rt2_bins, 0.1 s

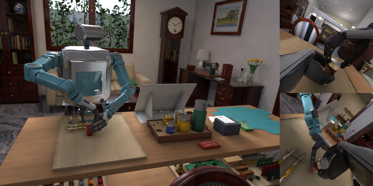R 589 -138 919, 0 0 -100, 29 96 0, 38, tips 15 20 124, 24 73 125, 6 73 125. L 588 -130 879, 8 -95 -31, -100 -9 0, 31, tips 16 -24 124, 24 -69 126, 7 -69 125. Base. Camera 1592 -426 1391, -82 50 -28, 50 86 6

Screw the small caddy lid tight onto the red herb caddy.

0 128 128 127 128 129 131 172 128 129 128 128 126 128 128 126 128 128 128 128 128 128 128 212 128 128 128 128 128 128 128 128 128 128 128 128
